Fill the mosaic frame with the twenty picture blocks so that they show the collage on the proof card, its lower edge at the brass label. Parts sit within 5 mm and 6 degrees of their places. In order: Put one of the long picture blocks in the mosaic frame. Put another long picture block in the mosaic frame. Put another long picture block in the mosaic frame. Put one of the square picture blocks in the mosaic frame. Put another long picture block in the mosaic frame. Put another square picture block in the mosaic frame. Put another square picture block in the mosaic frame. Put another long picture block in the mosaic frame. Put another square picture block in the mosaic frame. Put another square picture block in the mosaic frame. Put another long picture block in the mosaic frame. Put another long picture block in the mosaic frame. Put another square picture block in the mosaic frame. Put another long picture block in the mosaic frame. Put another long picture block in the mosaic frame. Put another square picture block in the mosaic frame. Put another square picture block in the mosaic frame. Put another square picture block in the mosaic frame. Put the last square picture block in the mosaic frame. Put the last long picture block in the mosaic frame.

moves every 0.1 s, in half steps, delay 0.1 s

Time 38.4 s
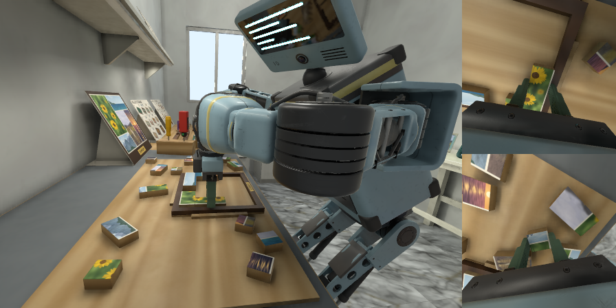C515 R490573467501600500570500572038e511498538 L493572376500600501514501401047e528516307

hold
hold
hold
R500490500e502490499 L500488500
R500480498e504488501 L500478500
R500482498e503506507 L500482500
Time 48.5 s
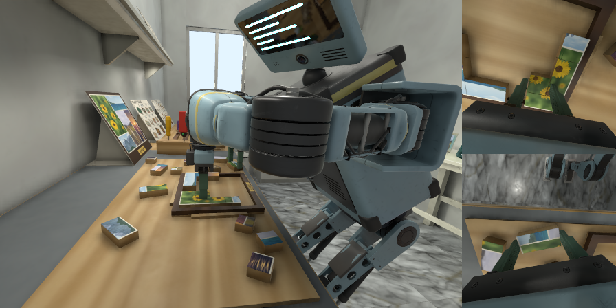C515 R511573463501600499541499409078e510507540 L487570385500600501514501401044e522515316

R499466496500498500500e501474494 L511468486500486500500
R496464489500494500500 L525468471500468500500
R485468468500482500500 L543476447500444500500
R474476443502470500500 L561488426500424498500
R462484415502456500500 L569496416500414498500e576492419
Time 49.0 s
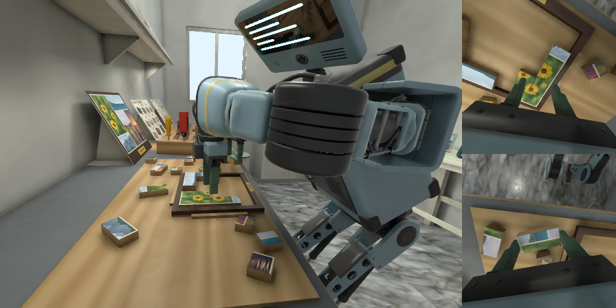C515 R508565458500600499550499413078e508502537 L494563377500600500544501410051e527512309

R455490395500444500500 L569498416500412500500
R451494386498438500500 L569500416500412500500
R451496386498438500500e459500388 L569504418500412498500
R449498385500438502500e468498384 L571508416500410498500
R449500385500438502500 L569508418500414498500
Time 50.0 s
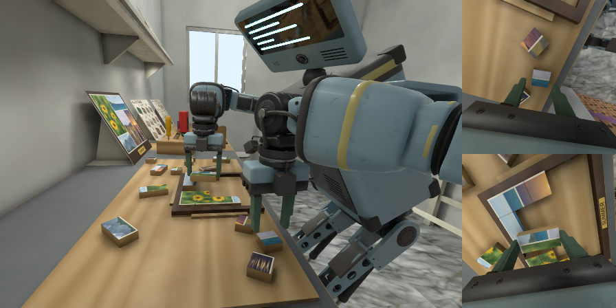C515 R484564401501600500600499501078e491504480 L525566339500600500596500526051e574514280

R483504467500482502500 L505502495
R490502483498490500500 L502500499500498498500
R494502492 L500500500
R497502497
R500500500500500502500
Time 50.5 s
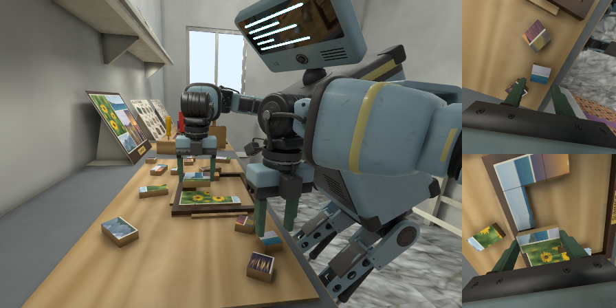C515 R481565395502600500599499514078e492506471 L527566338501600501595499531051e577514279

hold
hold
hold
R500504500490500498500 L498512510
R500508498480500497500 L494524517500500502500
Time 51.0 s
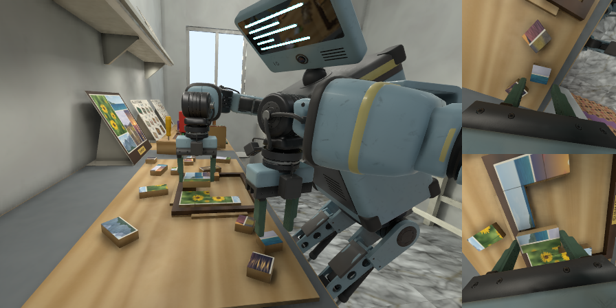C515 R481565394501600499599499514078e492506471 L526566338500600501595499531051e577514279

R500512500478500497500 L494528517
R500512502482500498500 L498526510
R500508502490500498500 L499520504
R501506504498500500500 L500514502500500500482
R499512504516500502500
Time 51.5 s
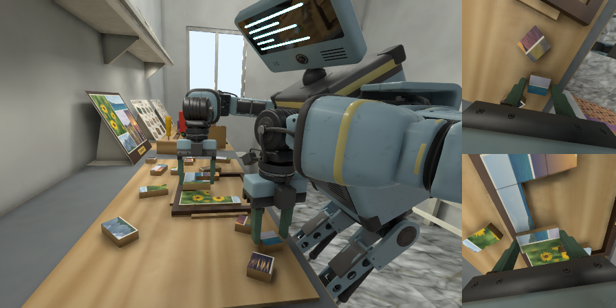C515 R481567395503599484599499514078e491510480 L526572341500600500595500531051e574516280

R498522500532500503500
R497524493526500504500
R496516493510500502500
R497508497 L500500500500500500492
R499502498
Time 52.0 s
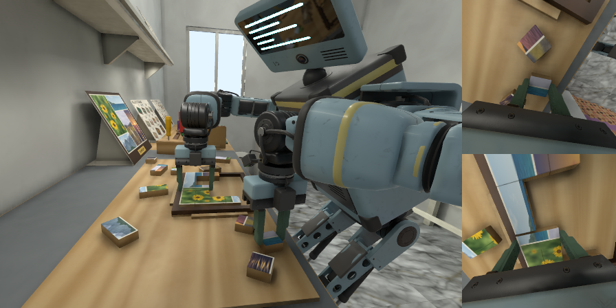C515 R480572394501600500599499514078e492510470 L526573341500600500595500531038e574516280

hold
hold
R499500498500500500510
R499500498500500500506
hold
hold
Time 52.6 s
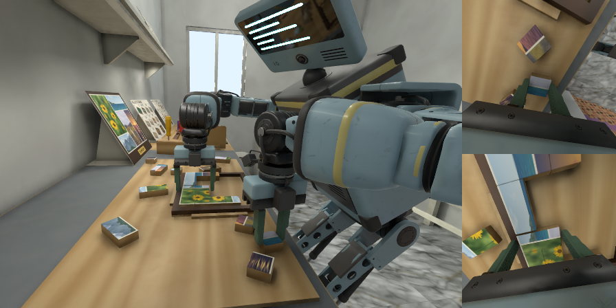C515 R480572394501600500599499514088e492510470 L526573341500600500595500531038e574516280

hold
hold
R500488500 L500490500
R499476504500500500467 L500476500
R486468517498502500500 L497466505500504500500e491484502
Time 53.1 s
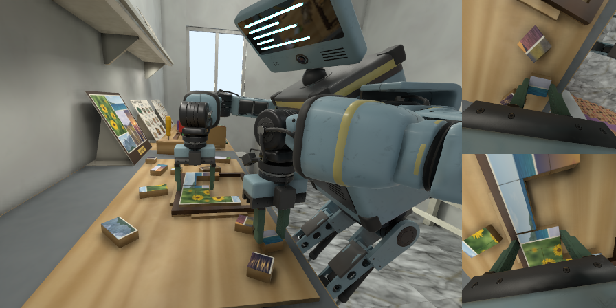C515 R480570394501600500599499514079e492510470 L526571341500600500595500531038e574516280

R465468535500504502500 L493464513500508500500e480478506
R431472566501508502500 L480468532500524500500e454484514
R410484596502512500500e495486567 L464476555500542500500e425488521
R398494612504514501500 L448484582498560500500
R397500613504514501500 L435488604498576500500
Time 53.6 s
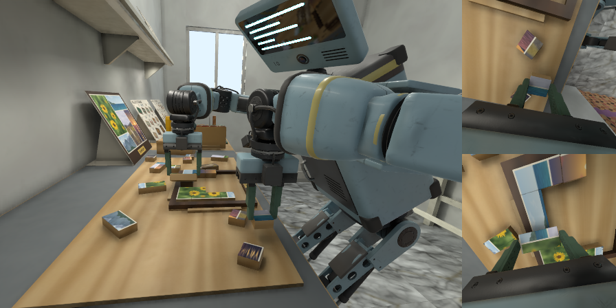C515 R466564408501600499600499508078e491506479 L520563349500600500600500508038e564512283

R405502599502512500500 L431494609500584500500
R408504595501510502500 L432498607502584500500e386494584
R423506583500508502500 L431500609502584500500e399492589
R437506567500508502500 L431500611502584500500
R456506545500506500500 L431504609501584502500
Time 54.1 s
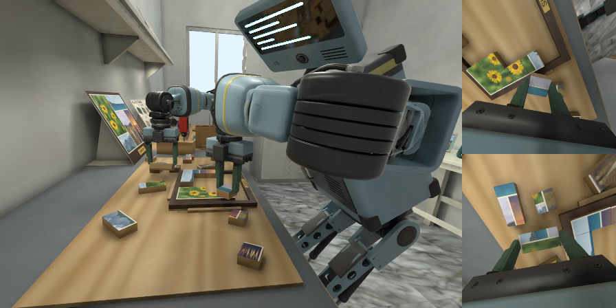C515 R443565433501600499600499499078e491508492 L502562379501600500577499436038e532510304

R473506527 L432506605501582502500
R485502513 L442506591500572502500
R494502507500502502500 L452506573500556502500
L466506549501540502500e478498548
R500500500 L479506530502526500500
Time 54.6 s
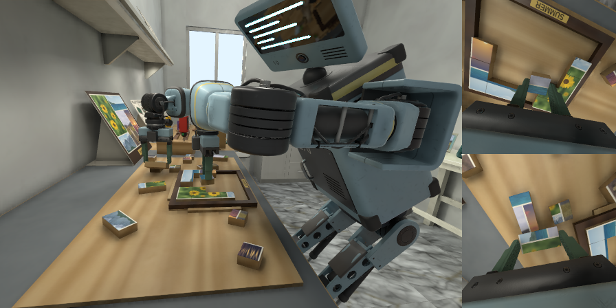C515 R437566438501600499600499496078e491509494 L487564403500600500523500403038e515512329

L488504516500514500500
L494502507500506500500
hold
L498500500
hold
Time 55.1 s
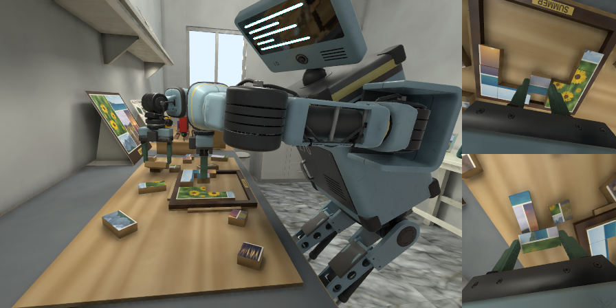C515 R437566438501600499600499496078e491509494 L485565406500600500513500401038e513512334

hold
hold
R500488500 L503496478
R500474500 L506492450
R503464497502500500500 L510488412
R511464490504498499500 L515488382e552496399
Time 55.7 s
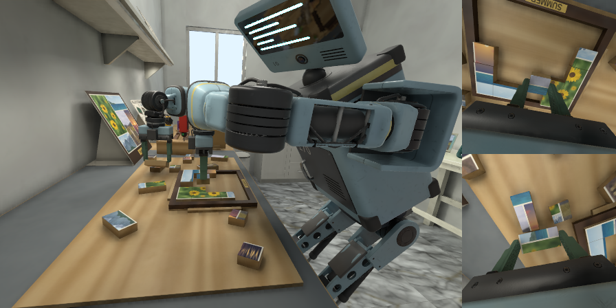C515 R437563438500600499600499496078e491508494 L485564401500600500513500401038e514512329

R524472477508496500500 L517490368e566494392
R540480462512496501500 L517494366e573502400
R560492444520494503500 L517498366500502500500e579502410
R574500429524490502500 L516504372
R582504423526488502500 L514504388
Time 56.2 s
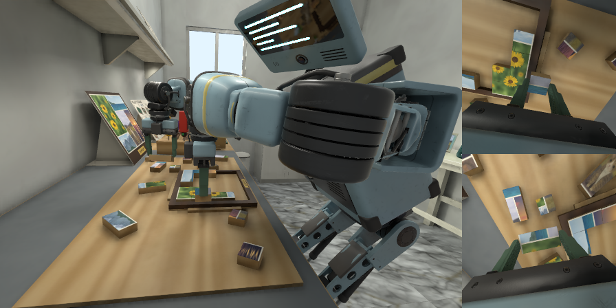C515 R445557430500600509600500499078e491503488 L489562368500600501513501401038e532512303

R584512423527490500500 L513508411
R582512423527490500500 L506506438
R579514426527490500500 L503504460
R568516436522492501500 L501502478
R555514449516494500500 L500502490
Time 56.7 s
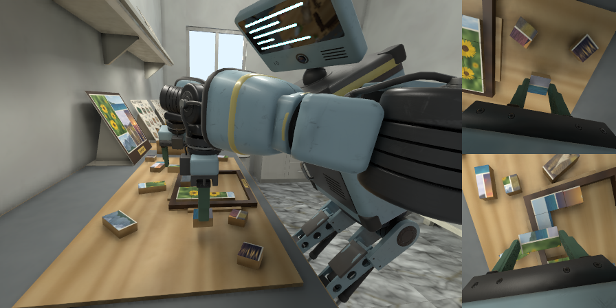C515 R467560410496594533600501510078e494501465 L492563346500600501513501401038e547514291

R539510464511496498500
R524508477508498500500
R513506489
R505504495
hold
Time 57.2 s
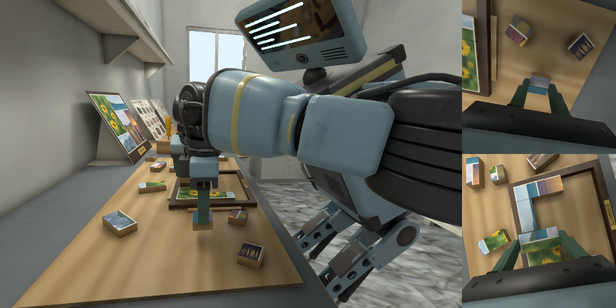C515 R477562401495590542599500513078e499503452 L492563345500600501513501401038e548514291

R500500498
hold
hold
hold
R500504502490500498500
R500508502480500497500
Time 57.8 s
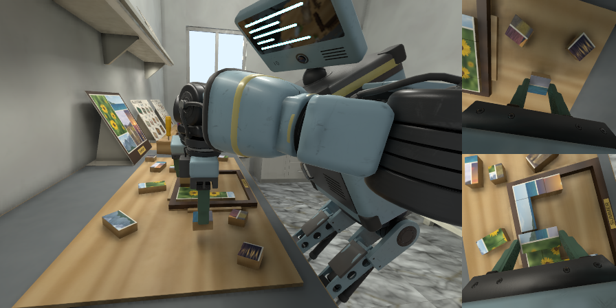C515 R477563401495591542599500513078e499504452 L492563345500600501513501401038e548514291

R499510504478500497500
R499512504482500496500
R501508504488500497500
R501506506498500500500
R500512502518500502500
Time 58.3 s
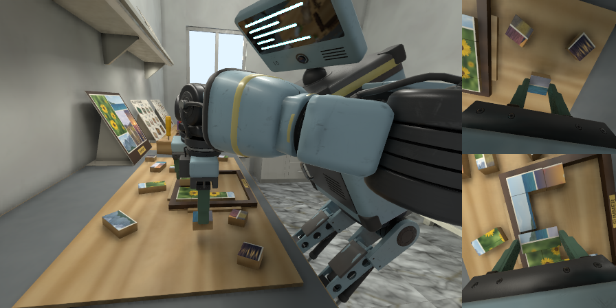C515 R477565402497596528599499513078e495505462 L492563345500600501513501401038e548514291

R499522496532500503500
R498522489526500504500
R496516491
hold
R499502498
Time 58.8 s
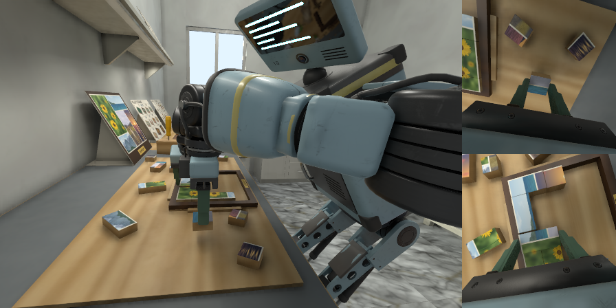C515 R477569401495590543599499513078e499508451 L492563345500600501513501401038e548514291

hold
hold
R499500498500498500510
R499500498500498500506
hold
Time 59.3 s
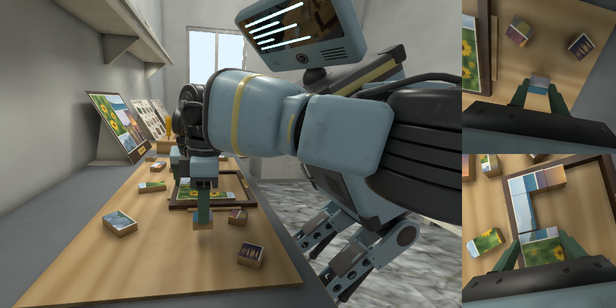C515 R477570401495590543599499513084e499508451 L492563345500600501513501401038e548514291

hold
hold
hold
R500490500
R500478502498504501500
R496470516496516507500 L499496506
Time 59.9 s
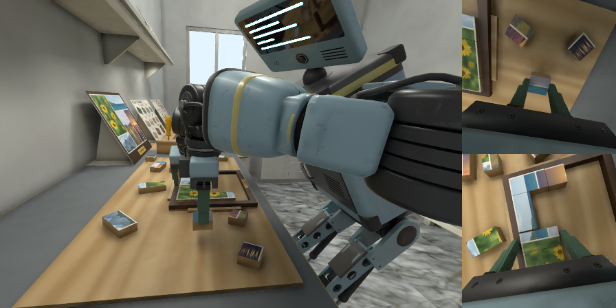C515 R476569400495590543599499514084e499507451 L492563345500600501513501401038e548514291

R492470533493532513500e488464542 L498494516e496498501
R484480560488556524500e484448570 L495492532e478490515
R479488581484580531468e480452596 L491492547
R477494591482590533500e480468610 L487494565
R477498591481592530500e486476612 L485498583
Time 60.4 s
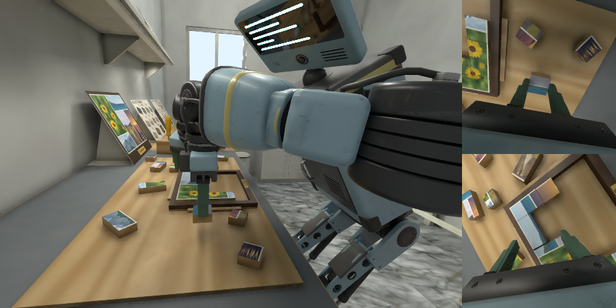C515 R473563412496593537595515473081e495498465 L491562351500600501513501401038e543512294

R477500591481594528500 L482500605
R477500591481596526500 L479502624
R477500591484596523500 L477506649
R477502589485596521500 L476508663e415496624
R477502591483596519500 L477508651e429496627
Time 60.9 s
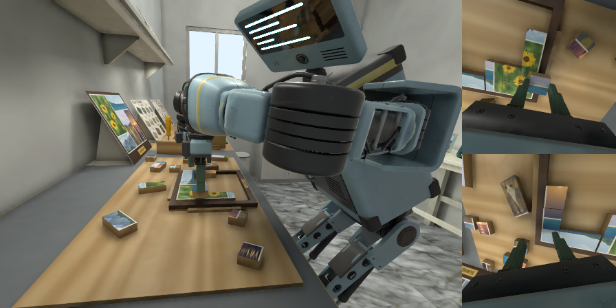C515 R467563437498597524534523409052e494493495 L486562381500600500513500401038e523512313

R478504592484596517500e524496592 L480506627e449498613
R479504590485596513500e529496587 L487506591
R477504589485598511500 L491506557
R477506589486598509500 L495506530
R477508587486594505500 L497502514
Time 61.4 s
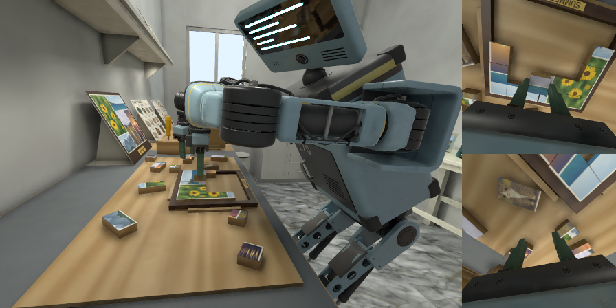C515 R461564461499599510446508417052e500493520 L481564411500600500513500401038e511512339

R482508576489582504500 L499500504
R486508560491566502500
R488504540494546501500
R492504527496530499500
R497502514498516500500
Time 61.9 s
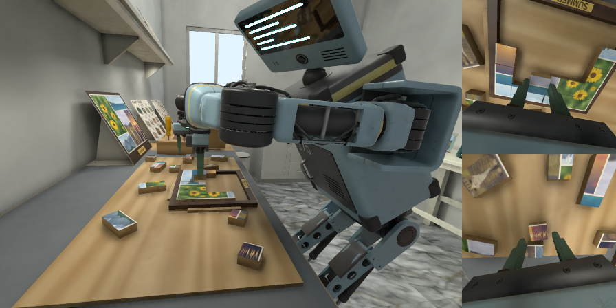C515 R456565479500600501405501470052e508497534 L481565413500600501513501401038e511512341

R498502508
R500500502500502500500
hold
hold
hold
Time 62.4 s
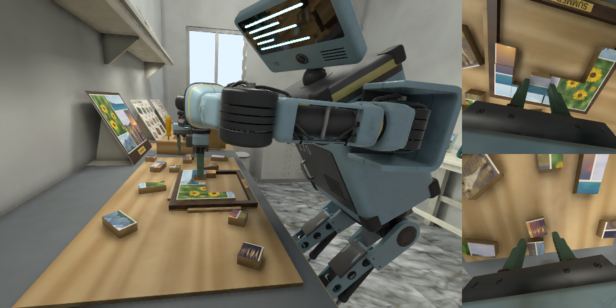C515 R455566481501600500403501478052e508497535 L481565413500600501513501401038e511512341

hold
R504512491e497498495 L502504500499500496500
R507524481e492502490 L504510499499500494500
R507528481e491502488 L504516499
R505526489e494504492 L502518499
R501518494e495510497 L500520500
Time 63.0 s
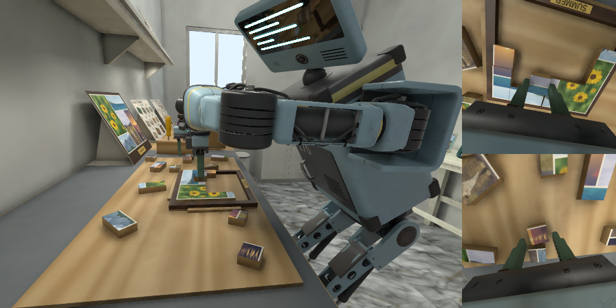C515 R457570478501600500403501477052e507497534 L482567413503600500513500401038e510513341

R500514498500500500481e498506500 L500518500
Re500500500 L497514497
L496508493
L493502494
hold
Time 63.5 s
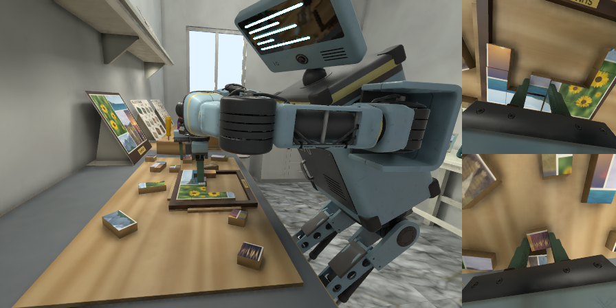C515 R457573477501600500403501477038e506498533 L481570412503600500513500401038e511515341

R500500500500500500492
hold
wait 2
L498502500500500500510
L498502500500500500506
hold
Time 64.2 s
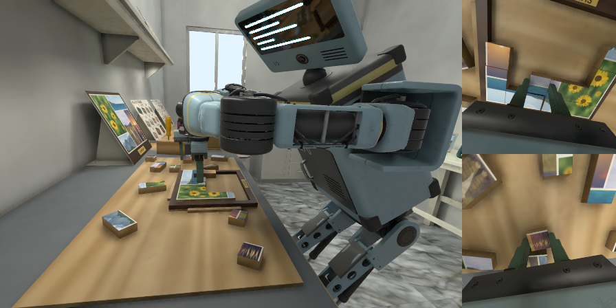C515 R457573477501600500403501477038e506498533 L481570412503600500513500401045e511515341

hold
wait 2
R500488500 L500490500
R500476500 L498478500502500500507
R500466498500498500500 L482466496502496500500
R505464495500490500500 L462466489500492500500
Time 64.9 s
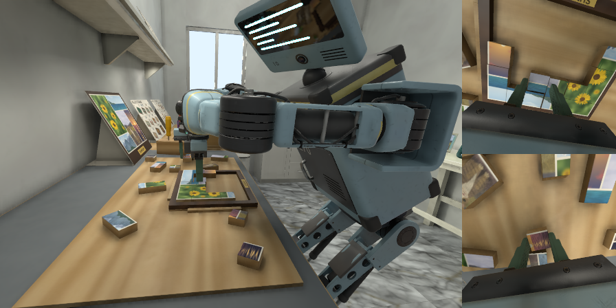C515 R457570477501600500403501477038e507497533 L481568412503600501513500401047e511514341

R511470486500472500500 L431476480500486502500
R522478478500454500500 L404488473500480502500
R531486464500432500500 L392498470500478502500e493490539
R539490458500414500500 L394506471500478502500
R544494453500406498500 L406508474499482504500
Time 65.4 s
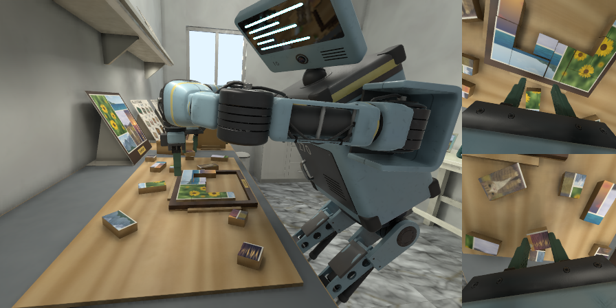C515 R461563473500600500415500447038e507495533 L461563406502600501527500404051e509512346

R546496453499404498500e491498486 L425512478500486502500
R544498453498404500500e492494484 L448512486500490502500
R544498453498406500500e490498483 L467510492500492502500
R544498453500406500500e488498481 L482506496
R544498453500404500500 L490502498
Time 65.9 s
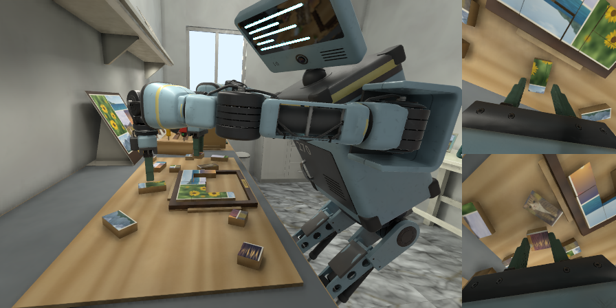C515 R473562460501600500488500401038e505495529 L443566401501600501539500408051e508513360

R546500451500404500500
R544502453498406500500
R544504453498406500500e484504472
R544504453498404500500e485498468
R544504453500404500500
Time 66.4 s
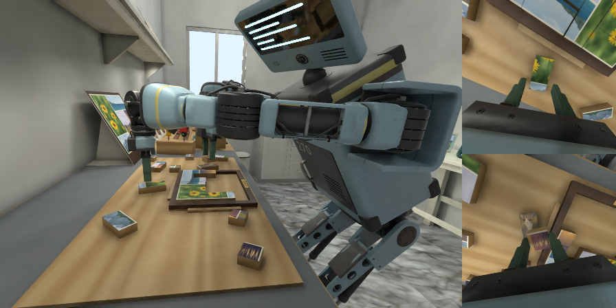C515 R485562448501600500570499428038e501495522 L442566401500600501539500408051e508513361

R544504455500408500500
R536506461500420500500 L500500500
R530506468498436500500
R522504478498456500500e493502478
R513502487500472500500e495498485
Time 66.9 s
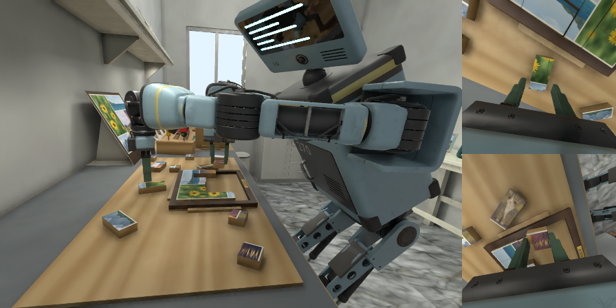C515 R496564437501600500600499498038e497497513 L442566401500600501539500408051e508513361

R506502491500484500500e497498493
R503502497500492500500
hold
hold
hold
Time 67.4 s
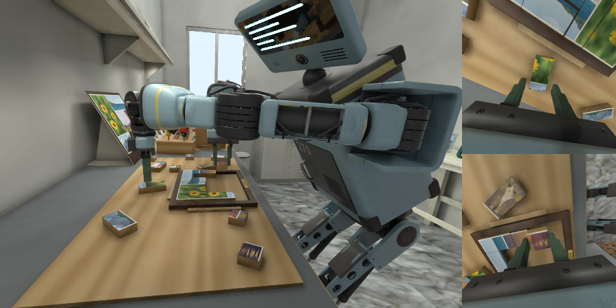C515 R498564435501600500599499513038e496497511 L442566401500600501539500408051e508513361

hold
hold
R501500496 L510512502
R501502494 L517522506
R499506494 L515528506498500501500
R499510496 L510528502
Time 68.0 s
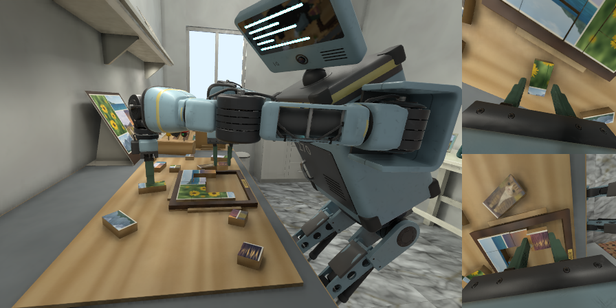C515 R498564434501600500599499513038e496497510 L444569402500600500539500408051e508514358

R500514498 L506522501500500500500
R500518500 L502514500500500500482
R502520500
R500518500
R495512503
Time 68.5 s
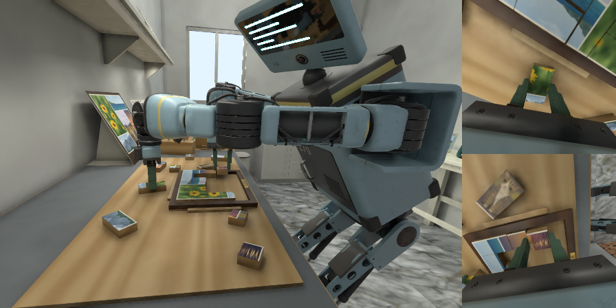C515 R498569433501600500599499513038e495499509 L445573402500600500539500408039e508517357

R492506506
R493502504 L500500500500500500492
hold
hold
R498500500500500502510
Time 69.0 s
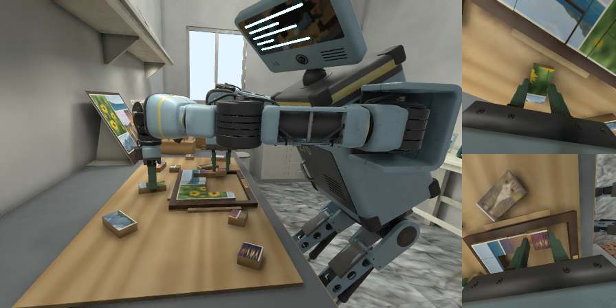C515 R497570434501600500599499513038e495500510 L445573402500600500539500408038e508517357

R498500500500500502506
hold
hold
hold
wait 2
R502488500 L500490500
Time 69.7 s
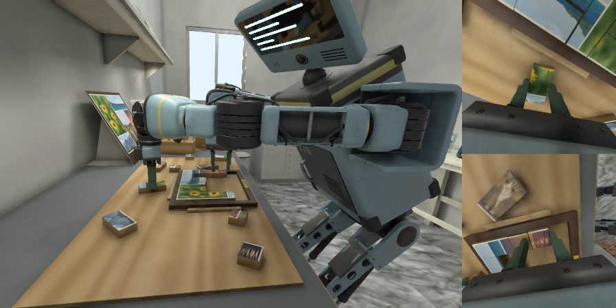C515 R497570434500600499599500513044e495500510 L445573402500600500539500408038e508517357

R501476504500498500507 L502476500
R499468520500486500500 L504466501500496500500
R500468545500470498500 L506464499500490500500
R500478580500448500500e534496582 L515468499500474498500e504478482
R499490611500430500500e552508611 L527476498500456498500
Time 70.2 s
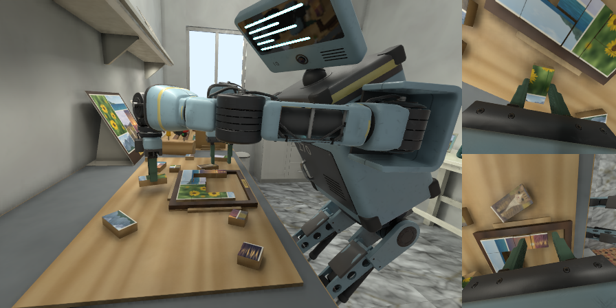C515 R497563441501600499596499529051e497498516 L446566402500600500544500410038e508514356

R499498625500422500500e567518618 L542484496500436500500
R499500625500420500500 L553492494500420500500
R500504623502420500500 L555494492500414500500
R501508619502422500500 L555496492500412498500e511496453
R500510603502432499500 L557498495500412498500e512496456
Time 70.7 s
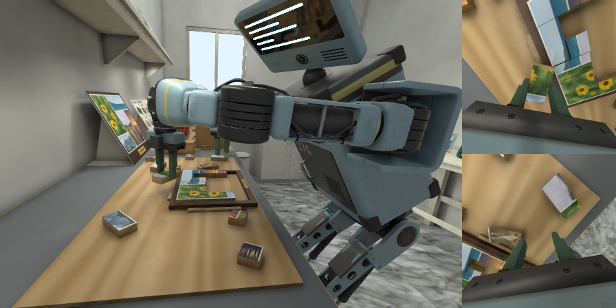C515 R496563473500600499553501585051e516503546 L459563401499600500590500457038e510511344

R500510586502444499500 L557498493500410498500e512494460
R498510561500460500500 L557498493500410500500e514494460
R499508541500474500500 L557498493500410500500e513496464
R499506520502486500500 L557500495500410498500e511496470
R500504510502494500500 L557502493500408498500e511496472
